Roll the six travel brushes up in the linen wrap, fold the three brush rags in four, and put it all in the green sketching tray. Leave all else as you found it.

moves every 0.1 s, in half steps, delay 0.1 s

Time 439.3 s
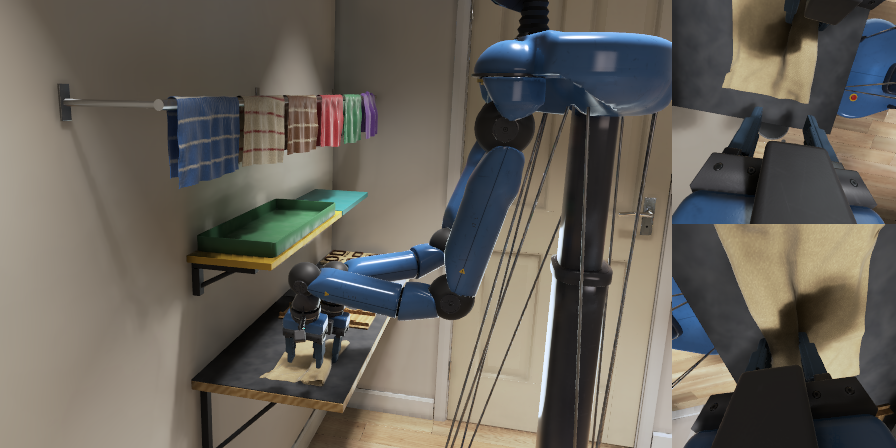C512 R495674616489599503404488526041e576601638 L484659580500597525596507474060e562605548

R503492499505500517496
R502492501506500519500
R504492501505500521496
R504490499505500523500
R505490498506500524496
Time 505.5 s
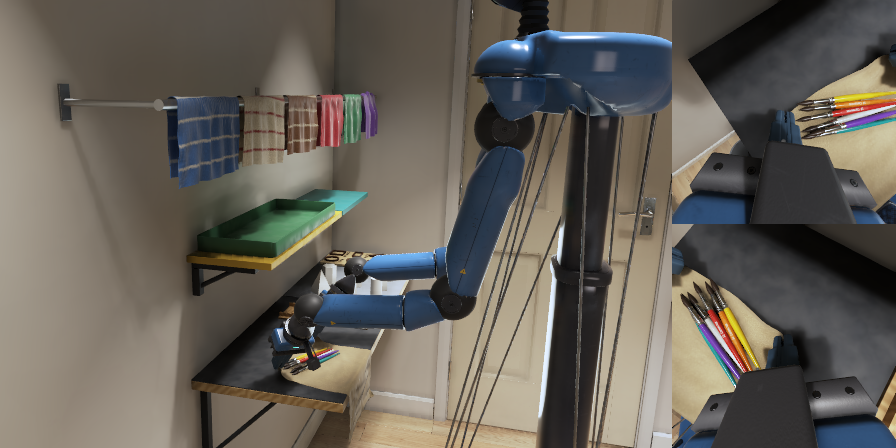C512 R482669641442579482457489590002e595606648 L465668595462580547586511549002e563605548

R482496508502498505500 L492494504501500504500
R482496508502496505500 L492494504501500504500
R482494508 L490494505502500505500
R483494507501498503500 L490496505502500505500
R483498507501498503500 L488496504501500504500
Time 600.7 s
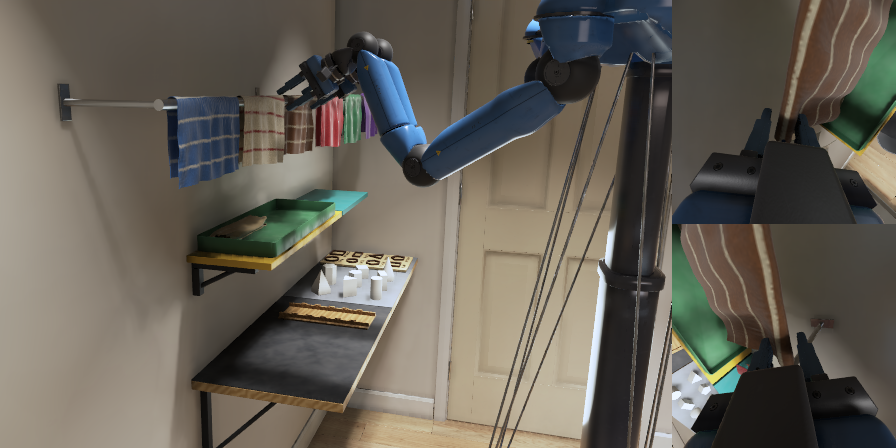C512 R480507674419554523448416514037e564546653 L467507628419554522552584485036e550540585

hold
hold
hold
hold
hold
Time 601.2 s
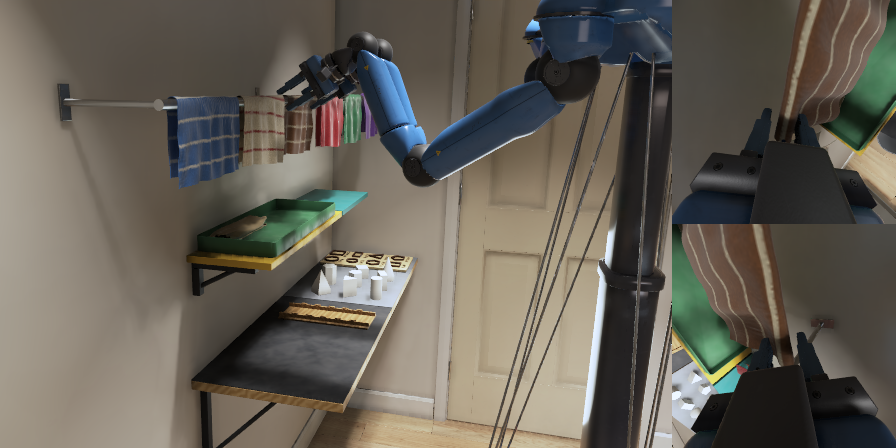C512 R480507674419554523448416514037e564546653 L467507628419554522552584485036e550540585

hold
hold
hold
R503498499498500499496 L500500500500500500496
hold
hold
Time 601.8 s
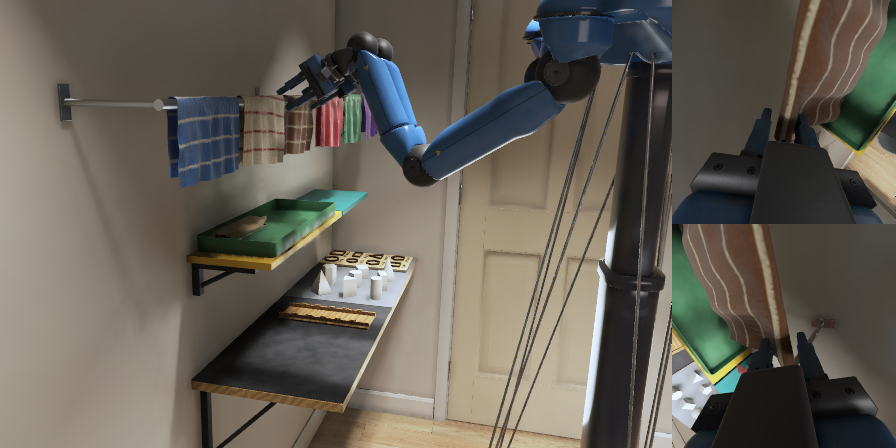C512 R480507674419554522448416515037e564546654 L467507629419554522552584485036e550540585

R500500500
hold
R500500500500500500496 L501498498500500500496
hold
R500500500500500500496 L500498500500500500496
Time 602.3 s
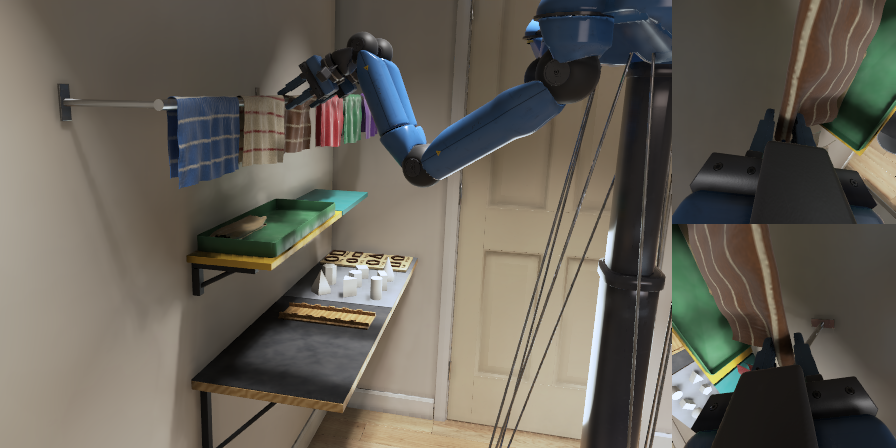C512 R480507674419554522448416515029e564546654 L467507628419554522552584485028e550540585

hold
R501498498502500501496 L500496500500500500496
hold
R500496500500500500496 L498494499501500503496
hold
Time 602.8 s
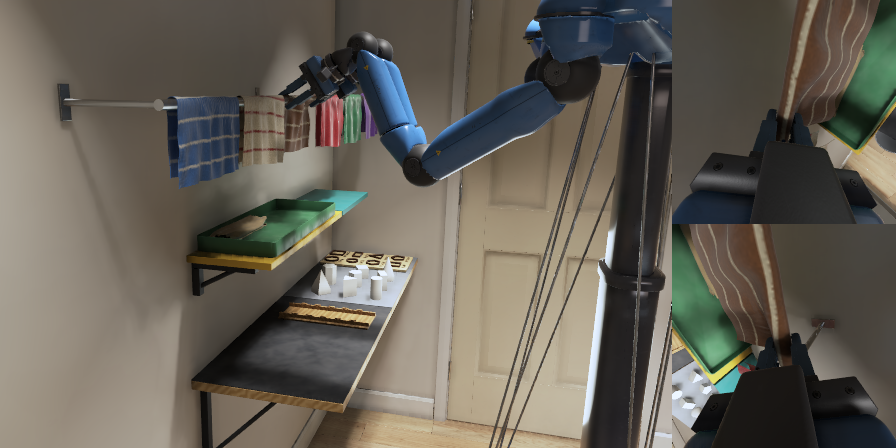C512 R480507674419555523447416514022e564546653 L467508628419555522553583485021e550540585

hold
hold
L497494501499500502496
hold
hold
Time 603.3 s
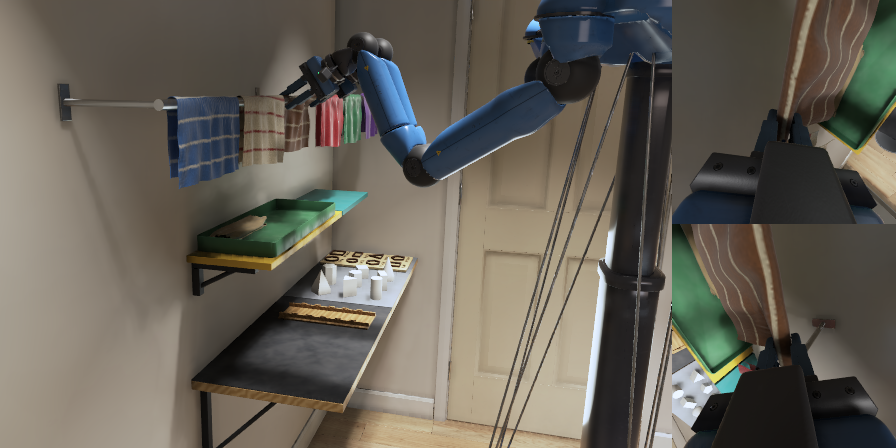C512 R480507673420555522447417514022e564546654 L467508628419555522553584485021e550541585

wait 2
R500496500 L500494500
R503496499 L503496499
R504496499 L505494498
R504494499 L507494498
R507494498 L507494498
R507492498 L507492498
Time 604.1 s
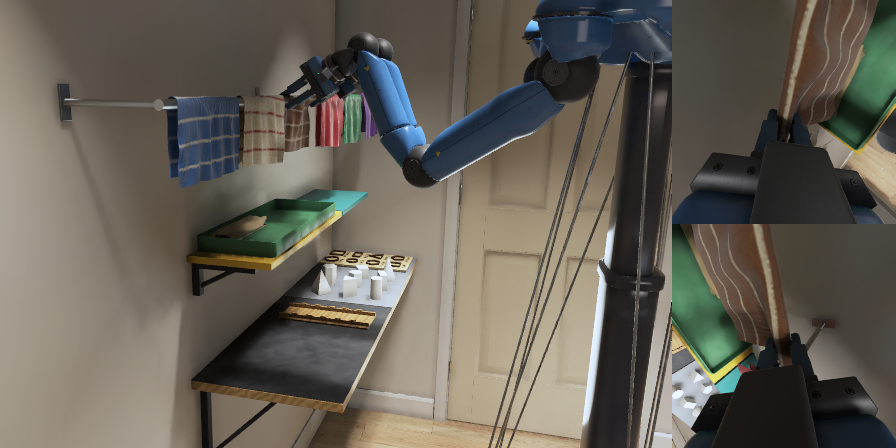C512 R480507674420555522447416514021e564546653 L468508628419554522552584485021e550541585

R507492498500500500496 L510492497
R507492498
R507492498501500503500 L507494498
L507494498
R508492496 L507494498
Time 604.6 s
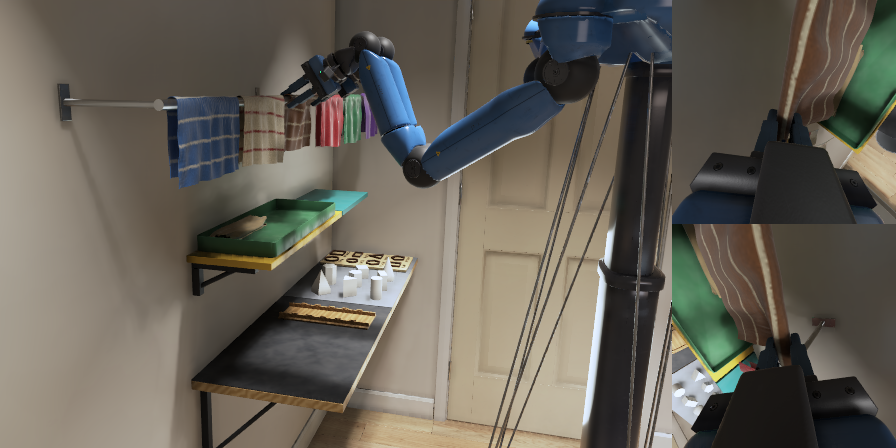C512 R481507673420555522447417514021e564546654 L468507628419554522552584485021e550541585

L508494496
L510492497
R505492498
R507492498 L507494498
L507494498
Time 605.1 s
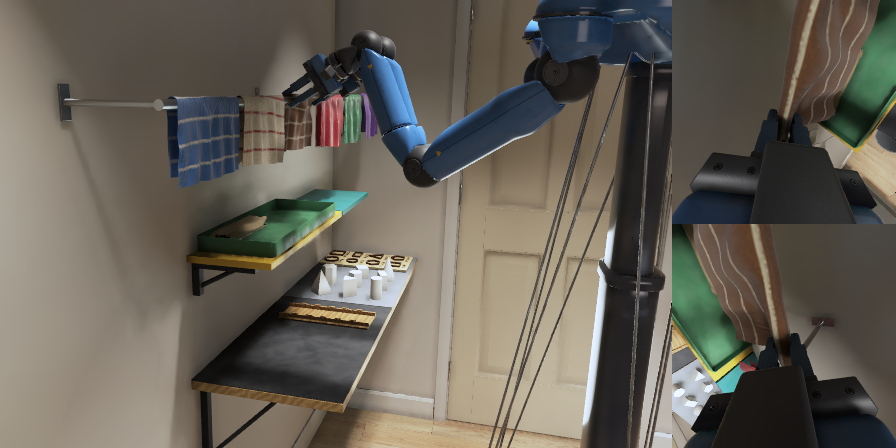C512 R482506673420555523447416514021e564546653 L469506628419554522552584485021e551541586

R505494498500500500496 L507494498
R503496499 L503496497
R502500501500500500496 L501500498500500500496
R503500499 L501500498
R507498498 L505496498
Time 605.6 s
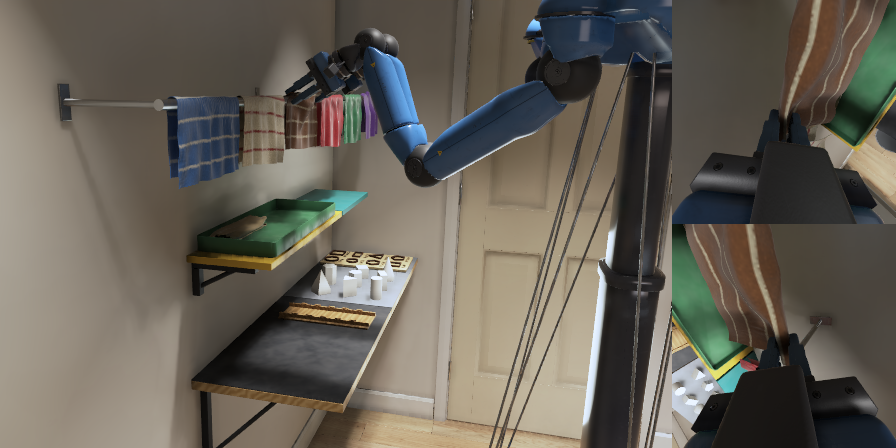C512 R484505673419555523447416514017e563545653 L471505627419554522552584485017e551541586

R510494497500500500497 L510494497
L509494499
R505498498500500500497 L504498499500500500497
R503500499500500500497
R500500500500500500497 L500500500500500500497
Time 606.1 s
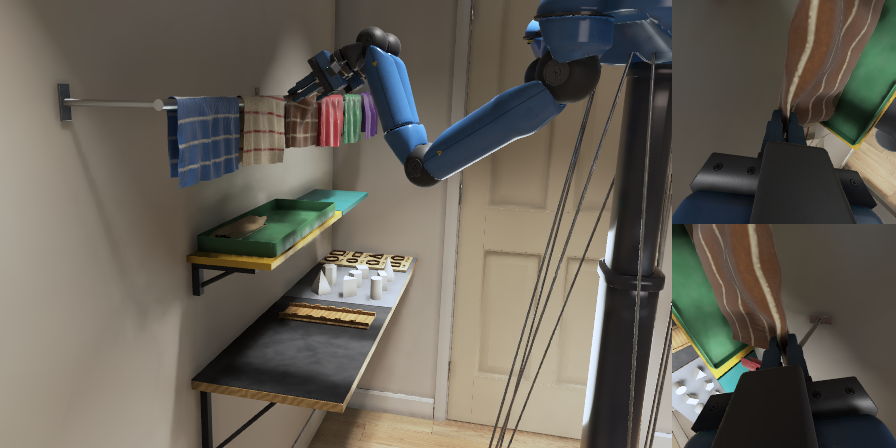C512 R485504672419555523447416514013e563545653 L472504627419554522552584485010e551541586

R497500501500500500497
R500498500500500500497 L500500500500500500497
hold
L501498498
R500500500
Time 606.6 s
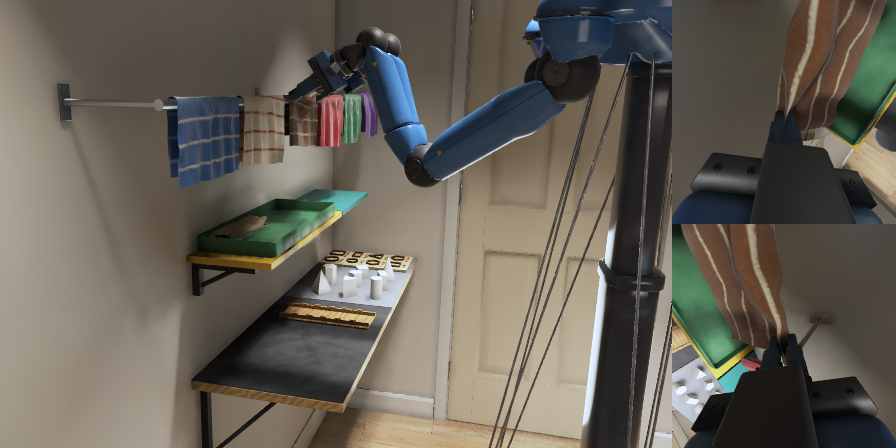C512 R485504672419555523447416514013e563545653 L472504627419554522552584485003e551541586

hold
L500500500500500500506
hold
hold
hold
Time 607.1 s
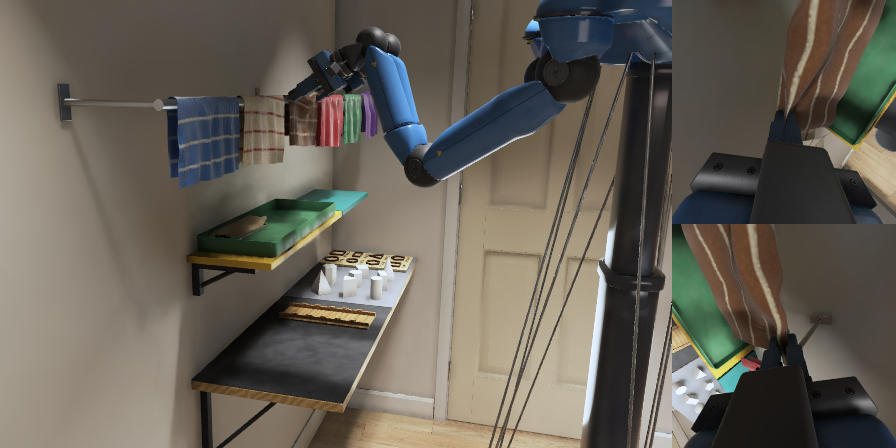C512 R485504672419555523447416514013e563545653 L472504627419554522552584485003e551541586

hold
hold
hold
hold
hold
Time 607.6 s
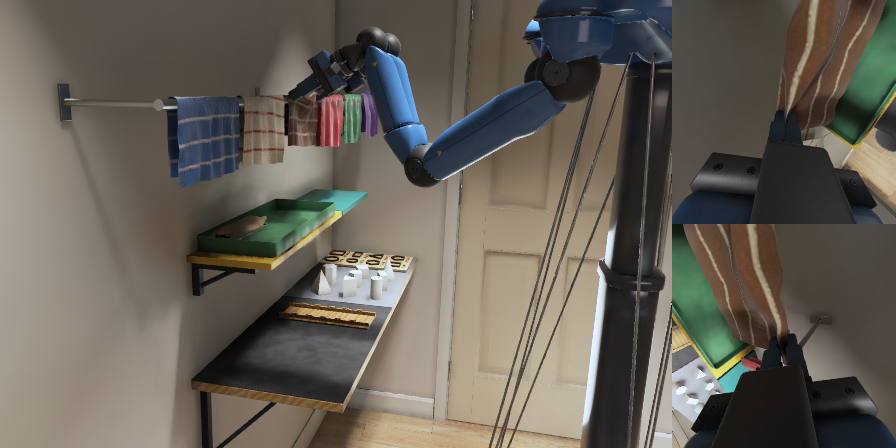C512 R485504672419555523447416514013e563545653 L472504627419554522552584485003e551541586

hold
hold
hold
hold
hold
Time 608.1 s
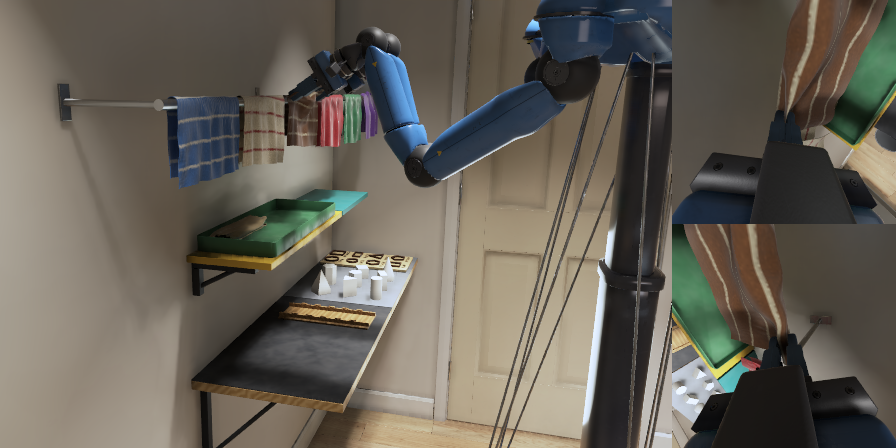C512 R485504672419555523447416514013e563545653 L472504627419554522552584485003e551541586

hold
hold
hold
hold
hold
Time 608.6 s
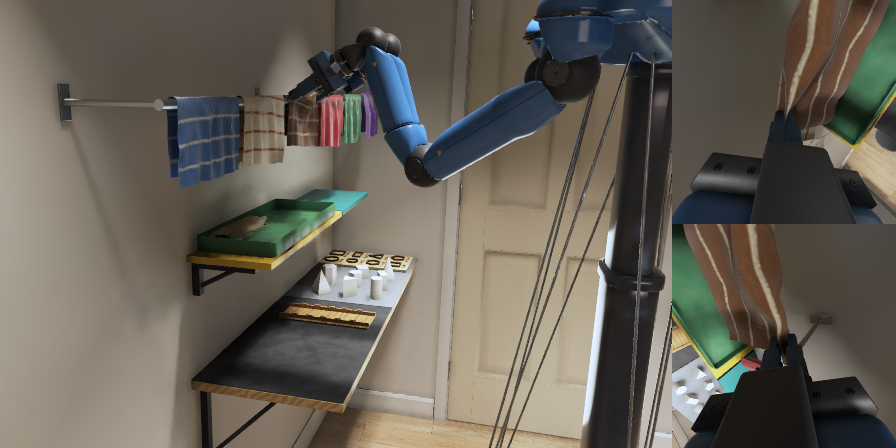C512 R485504672419555523447416514013e563545653 L472504627419554522552584485003e551541586

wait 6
R500500500500500500494 L500500500500500500490
R500500500500500500494
R500498500500500500494
hold
R500500500500500500494
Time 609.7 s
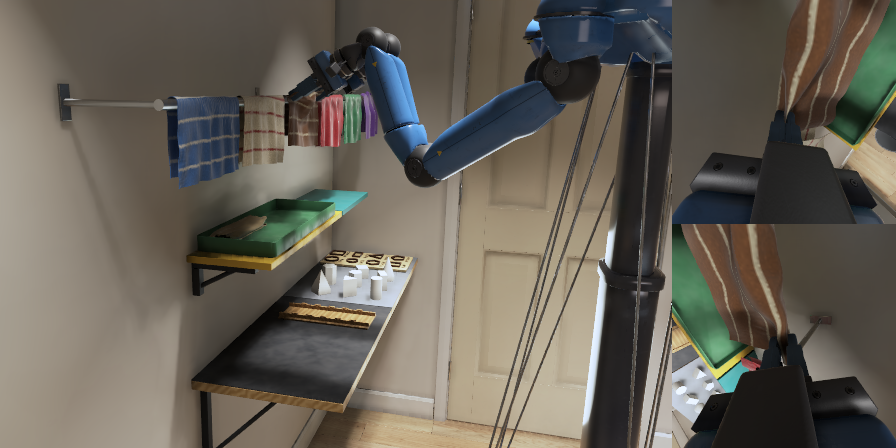C512 R485504672419555523447416514012e563545653 L472504627419554522552584485003e551541586

R502500501500500500494
R503500499500500500494
hold
hold
hold
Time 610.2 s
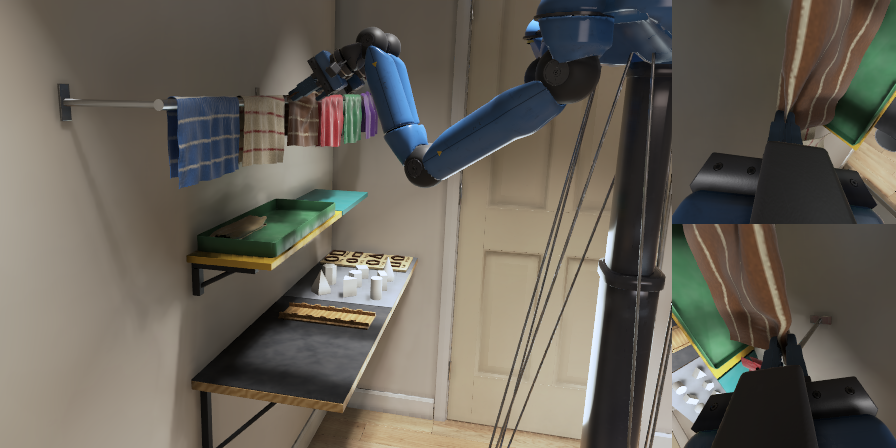C512 R485504672419555523447416514012e563545653 L472504627419554522552584485003e551541586

hold
hold
hold
hold
hold
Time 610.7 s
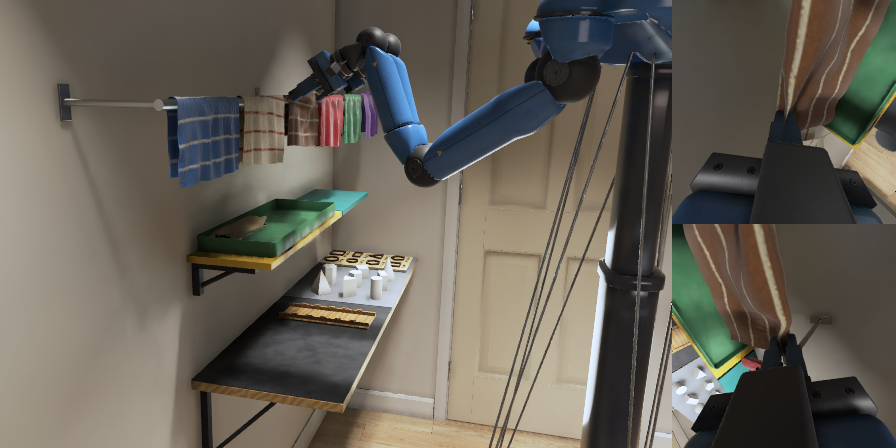C512 R485504672419555523447416514011e563545653 L472504627419554522552584485003e551541586

hold
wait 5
R507498498501500503500 L510498497501500503500
R517496495502500507500 L517496493502500505500
R524496494503500510500 L524494494502500507500
R528496493503500510500 L528494493503500510500
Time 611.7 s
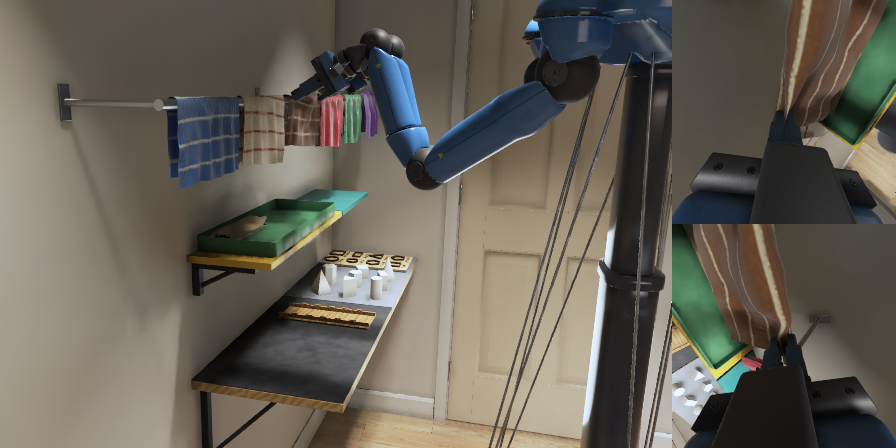C512 R487504672417552523450414513011e564547653 L474504626417552523550586486003e552542586

R530496494501500509500 L529496491503500510500
R528496493501500509500 L529496491503500510500
R526500492503500510500 L527498490503500510500
R527504490503500510500 L525502490503500510500
R527506489503500510500 L527506489503500510500
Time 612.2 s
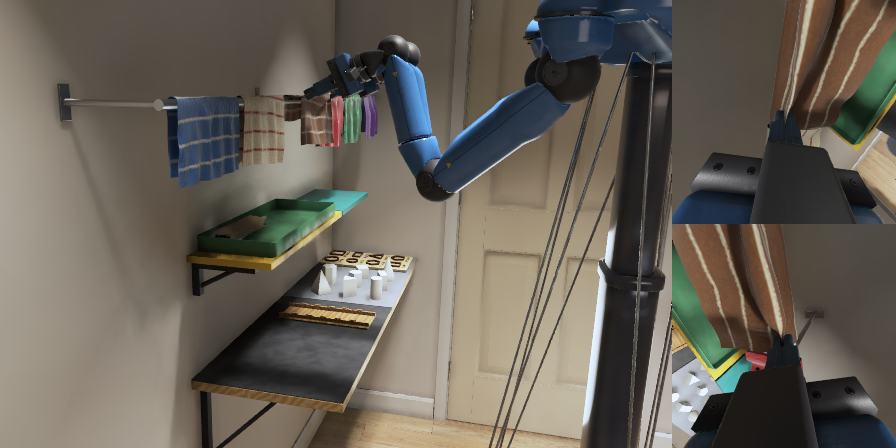C512 R495503670413543524458410511004e570553651 L482503624413543524542590489003e558549585

R527510489503500510500 L529510489501500509500
R527512489503500510500 L527512489501500509500
R527514489502500507500 L526514488503500510500
R523516489501500504500 L525516490
R519518490501500504500 L520518490501500503500
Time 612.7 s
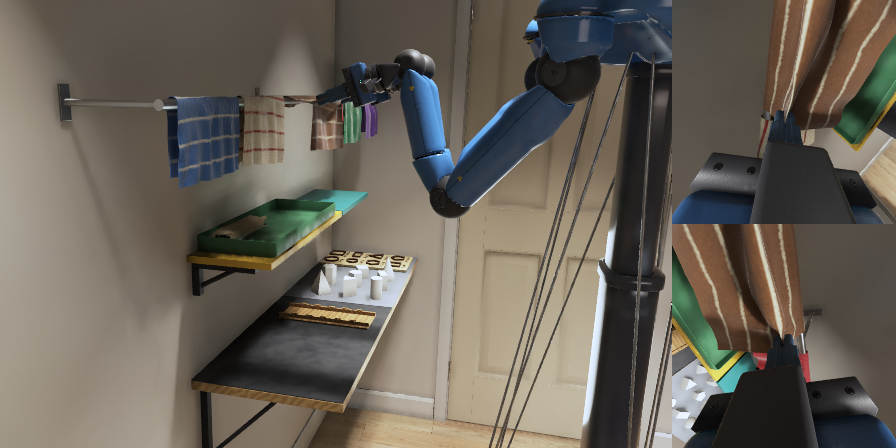C512 R502507667410536525466407509004e578561649 L490507621410535525534594491003e565557581

R517520489 L516520491
R517522489 L514520490
R516522491 L514522490
R516522491 L514524490
R514526490501500498500 L513526492
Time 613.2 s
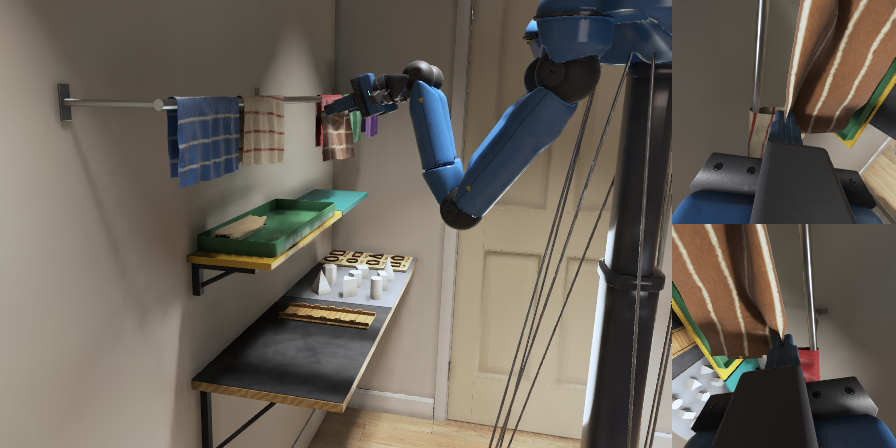C512 R507513664409534525467406509004e587567646 L494513618410535526533594491003e571563576

R512528490 L513528492
R512528491 L512528491
R510528491 L508528490499500497500
R505528491499500497500 L508528490
R503530492 L507530492
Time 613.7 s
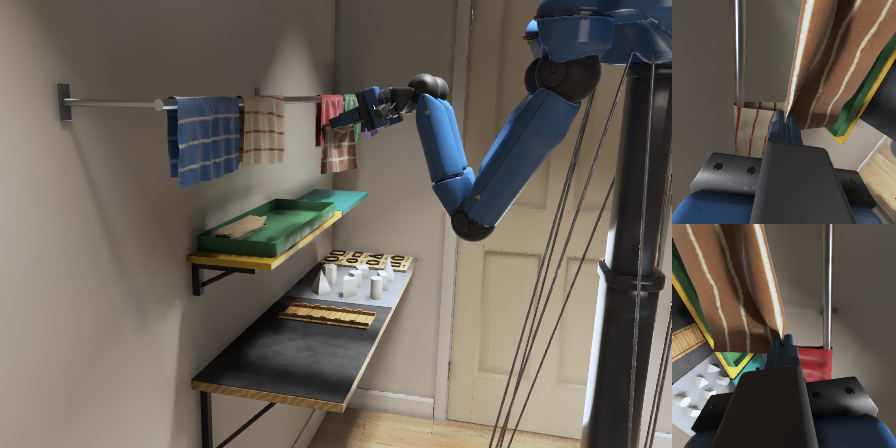C512 R510521661410535525466406509004e596572644 L497521615410536525534593490003e576568571

R501532492 L505530491501498498500
R501532490499500497500 L506532489499498497500
R501534490499498496500 L507534487499498496500
R500536489500498494500 L505536487500498494500
R498538489498498493500 L504538489498498493500
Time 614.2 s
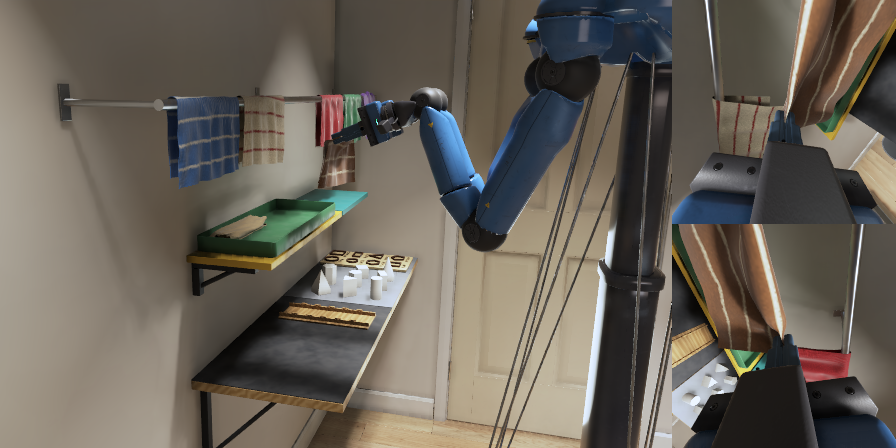C512 R510530659411538524463408509004e603576642 L499530613411538524537592491003e581572565

R498536489498498493500 L502536488498498493500
R499534491498496493500 L502534488498498493500
R499530491498496493500 L501530490498498493500
R500524494 L503524492499498496500
R500518494499500496500 L502516494499498497500
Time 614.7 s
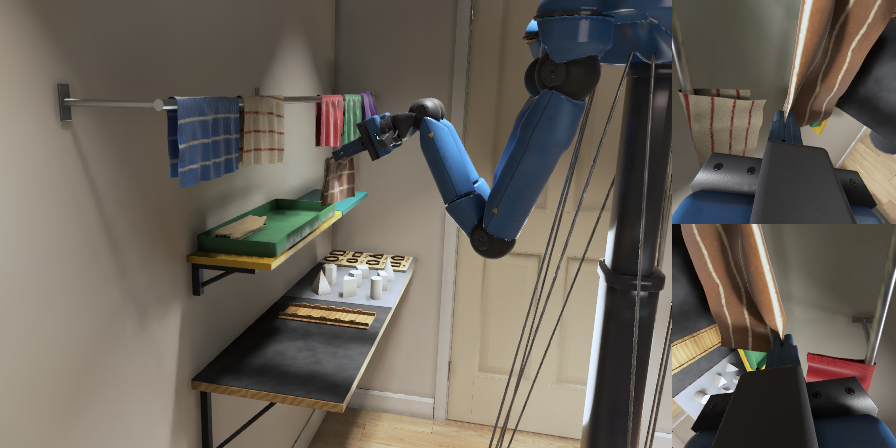C512 R510539656413544521457410510004e608577641 L499539610413545522543590490003e585575560

L501508496
hold
R500500500
hold
hold
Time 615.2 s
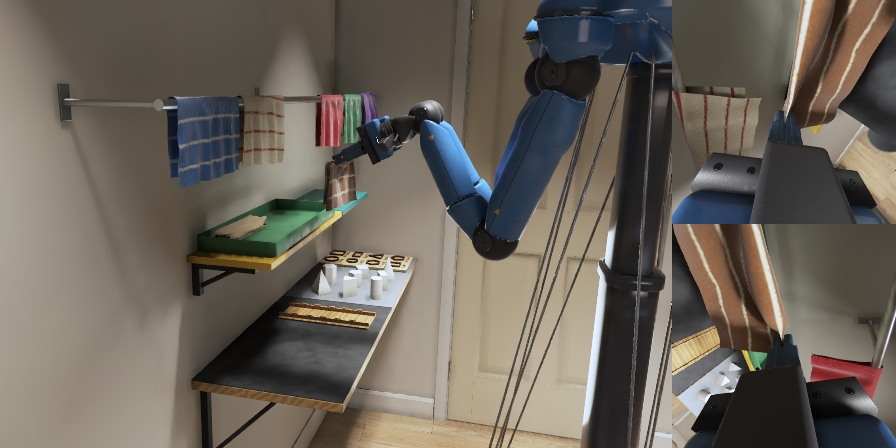C512 R510541655414546521455411510004e609578641 L499541609413545521544589490003e586575559

hold
hold
hold
hold
hold
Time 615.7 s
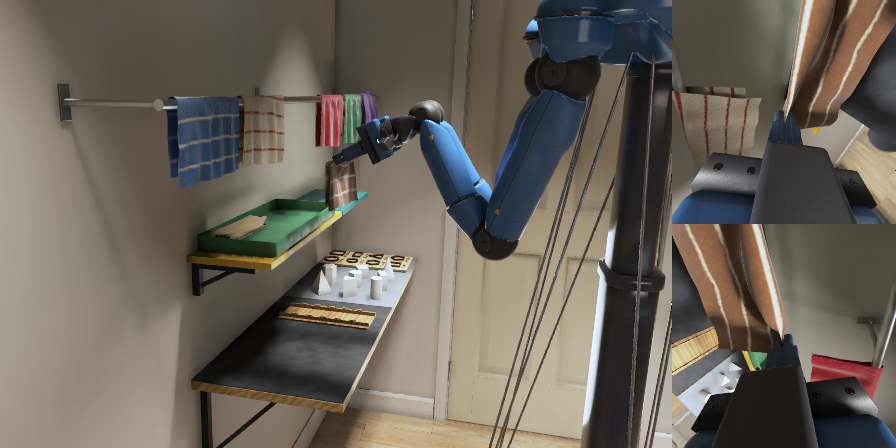C512 R510541655414546521455411510004e609578641 L499541609413545521544589490003e586575559

hold
hold
hold
hold
hold
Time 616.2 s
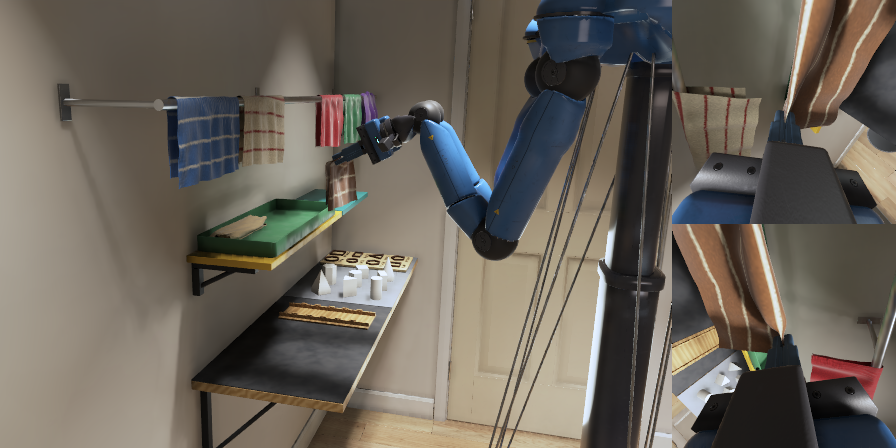C512 R510541655414546521455411510004e609578641 L499541609413545521544589490003e586575559

R500502500 L500502500
R500508500e502510501 L500510500e500510500
R502520501e500524500 L503522499e500522500
R500532500e500536500 L503532499e499534502
R500542500e504540499 L500540500e500540500
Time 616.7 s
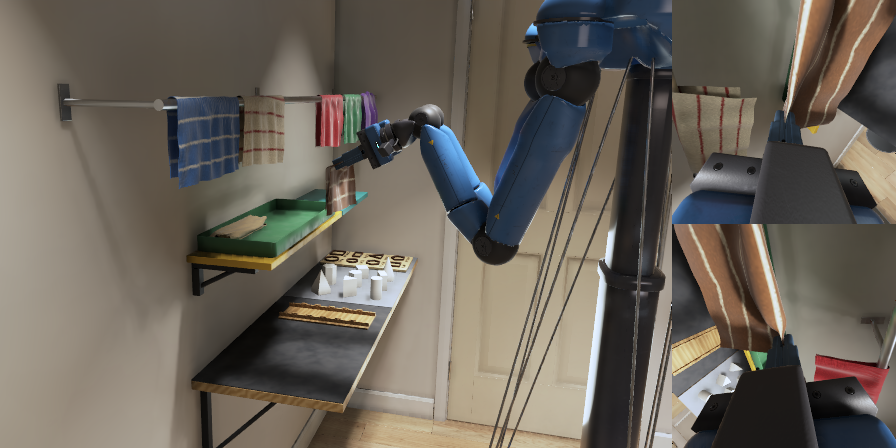C512 R510545655414546521455411510004e610580641 L500545609413545521544589490003e586578559

R500550500e511544500 L498550499e504542495
R500548500e511544500 L500550500e504542495
R501542498e504540499 L502540501e501540498
R501536498e500538500 L502534501e497538501
R500536500e500538500 L500536500e497538501
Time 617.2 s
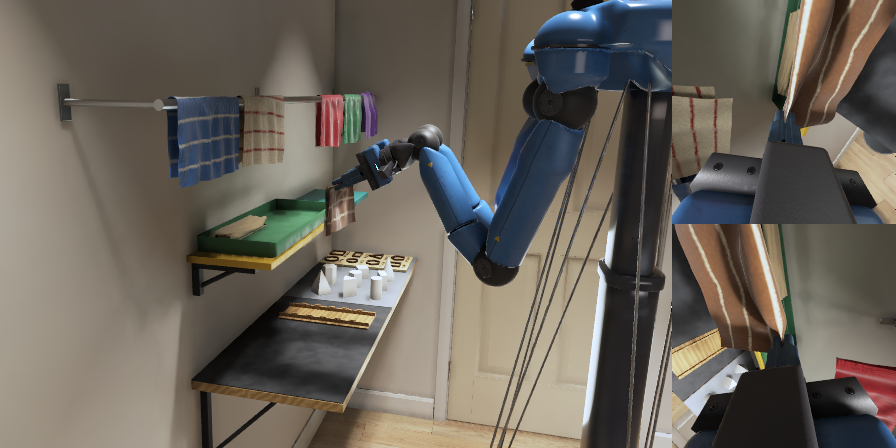C512 R510558655414546521455411510004e611591641 L500558609413545521544589490003e587589558

R500534500e500538500 L500536500e497538501
R500538500e502540501 L500538500e500538500
R500540500e502540501 L500538500e500540500
R502536501e500540500 L500536500e497540501
R502534501e497538501 L501536498e497538501
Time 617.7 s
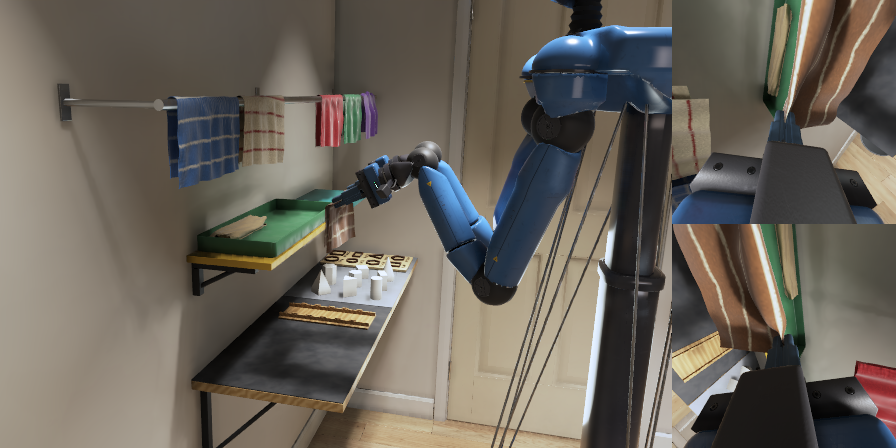C512 R510569655414546521455411510004e611604641 L499569609413545521544589490003e587602558

R500538500e502540501 L501540498e500540500
R500540500e502540501 L500540500e500540500
R500538500e500540500 L500538500e497538501
R500538500e500540500 L500538500e499538502
R500536500e500540500 L500536500e497538501
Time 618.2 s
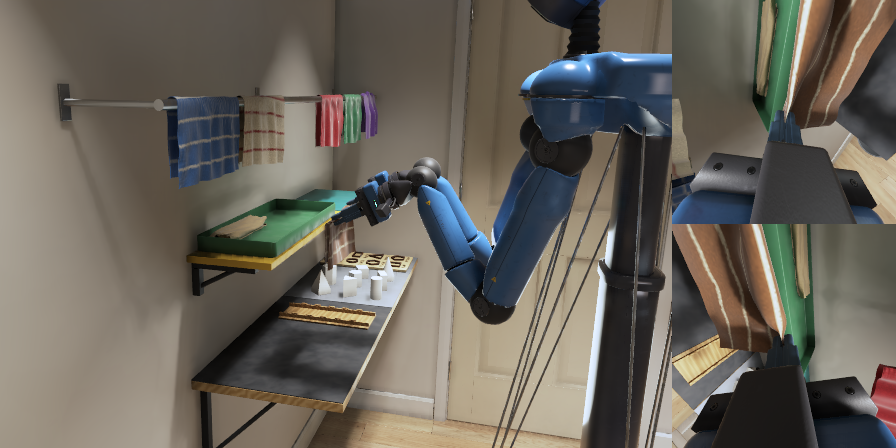C512 R510579656414546521456411510004e611613641 L499579609413545521544589490003e587611558

R501530498e494538500 L502530501e494536506
R501518498e489530500 L502518501e493528508
R500508500e494514500 Le494514504
hold
hold
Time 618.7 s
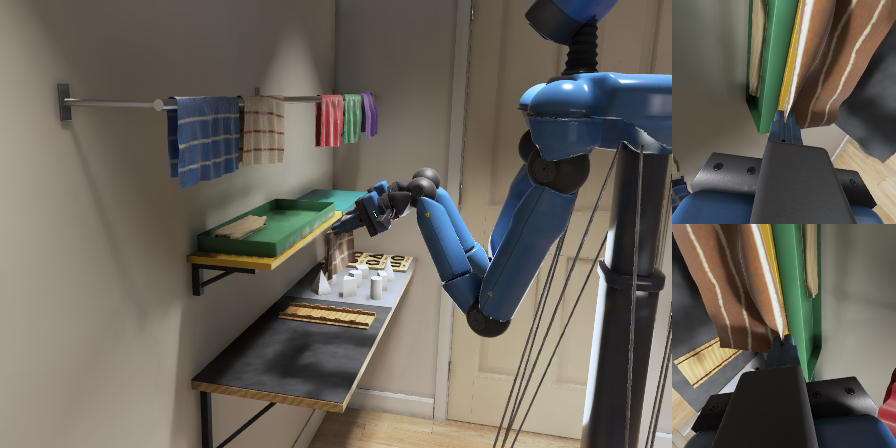C512 R509585655414546521455411510004e609621641 L499585609413545521544589490003e586619559

L501502498
hold
L501502498501500498500
R496508492501496498500 L503510492501496496500
R491518484501492496500 L505518485503492492500
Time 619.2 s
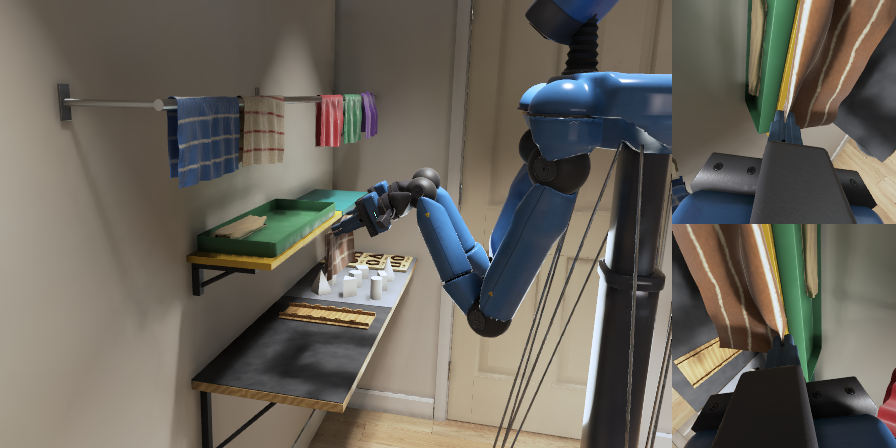C512 R509585655414546521455411510004e609621641 L500585609414546521545589491003e586619559

R488524479502492494500 L510524478501490490500
R488528474503490492500 L511528474500488487500
R485532471503488492500 L510532472500488487500
R483534471503488491500 L511536470501488485500
R484534469503488491500 L514536467503486484500
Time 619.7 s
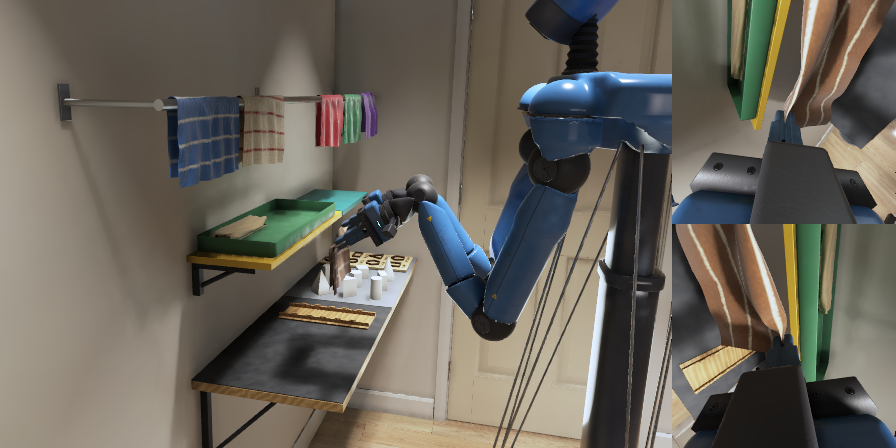C512 R506593648415551514449414503004e610621640 L502593602417555513555584497003e588620557

R482536468503488491500 L514536467503484484500
R482536466505486491500 L514538467503484486500
R482534466505486491500 L513536469503484486500
R484534467503486491500 L515534471505486485500
R484532467505486491500 L516532474505486485500
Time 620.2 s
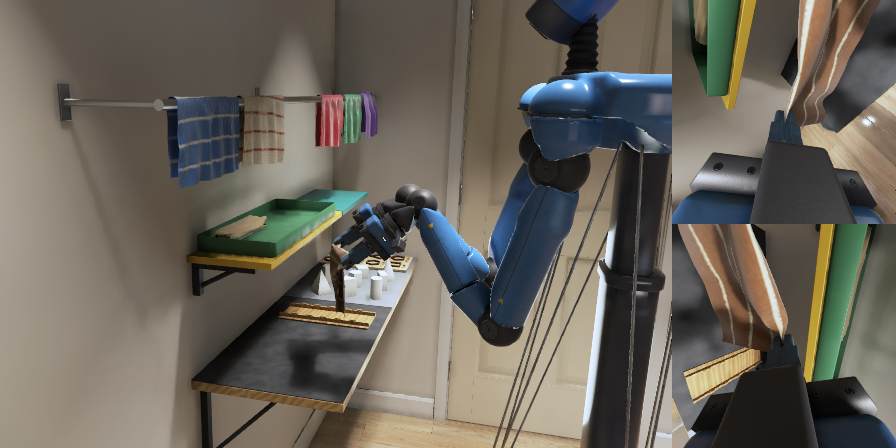C512 R501603639419558506442419493004e609621639 L506603593425566503566575508003e590622553

R485530465505486493500 L516530474507486487500
R485530465505484493500 L515530476508486488500
R485528465507484492500 L517530476510484489500
R486528463507482492500 L519528477510482489500
R484528462507482492500 L519528477511482487500
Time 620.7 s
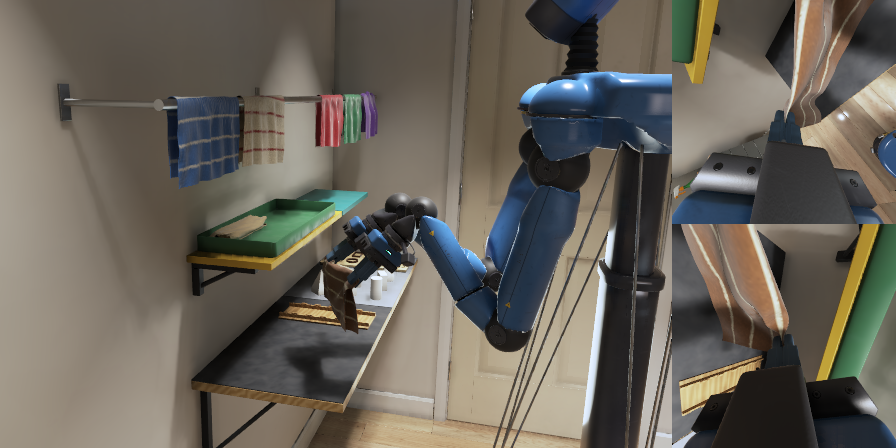C512 R496611629423564498438425479004e606620638 L510612586433574499572565524003e593623548

R484528462509482493500 L521528478513480488500
R484528460509480493500 L521528478513480488500
R485526459509478493500 L518526479513480488500
R484526460508480494500 L518526479515480488500
R484526460508480494500 L517526481515480488500
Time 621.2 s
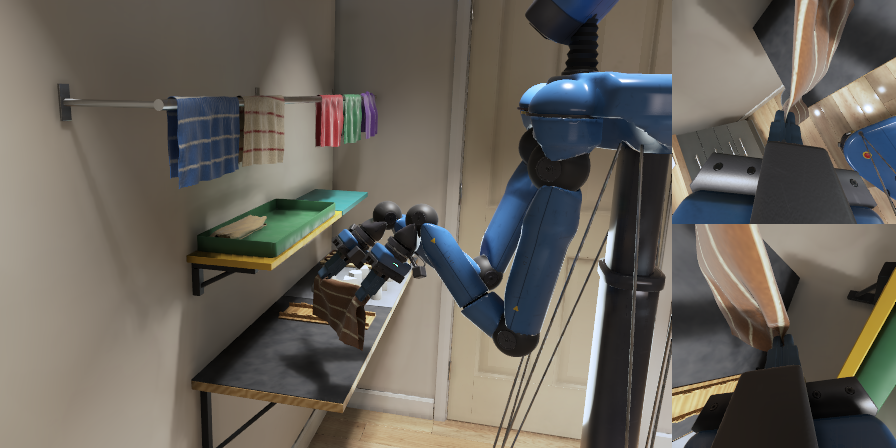C512 R492619618429570489438432461003e602619635 L516620580443582496572553545003e596624545

R485526459508480494500 L516526480514480490500
R486524461508480496500 L515524482513480492500
R486522461509482499500 L512524483513480492500
R486522461509482499500 L510524484513482492500
R485522459508482501500 L506522483515482495500
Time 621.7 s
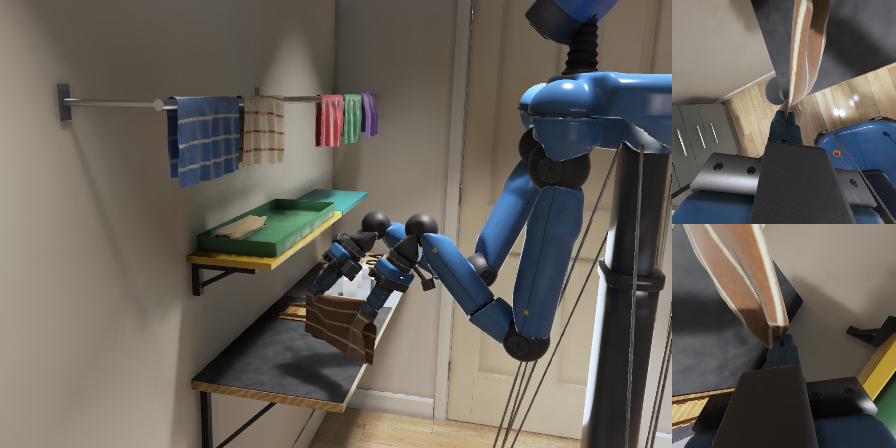C512 R487627607435574483445438445003e597617633 L520627575451587498565539565003e601624541

R484520456508482501500 L503520484514482496500
R485520452508482501500 L503518484513480498500
R484518450508482503500 L502518482513478498500
R485518448508480503500 L502518482513478498500
R484516450508480503500 L502518484513478498500
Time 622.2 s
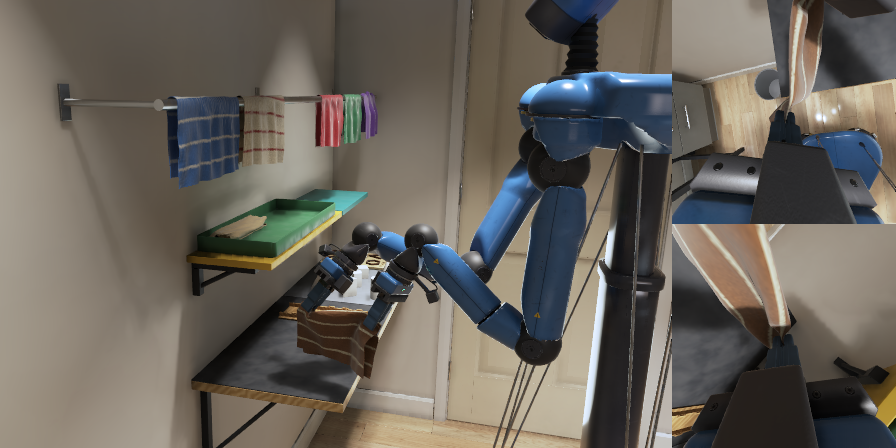C512 R483633594437574477457442431003e593614629 L521633570453588500552527581003e605625537

R485516452508482503500 L501518485513478498500
R486518455508482503500 L501518485513480498500
R487518459506484502500 L502518488513482500500
R488518468506486502500 L501518490513484500500
R490516480506490502500 L500518494511488500500
